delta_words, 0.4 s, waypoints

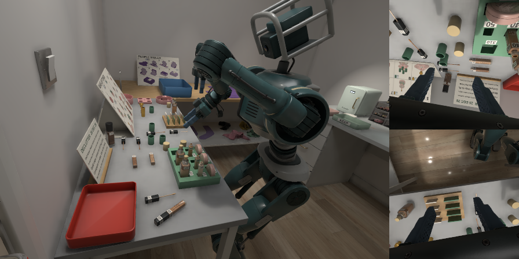R 53 275 1098, 0 100 0, 37 0 -93, 68. L 2 356 815, -67 75 -2, 4 0 -100, 68. Base. Camera 1305, 5 43 90, 99 -11 0

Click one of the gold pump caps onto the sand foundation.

R right 0 L left 25 down 20 near 6 tipaway 8 ccw 21 tipright 10 close 21 B500500500
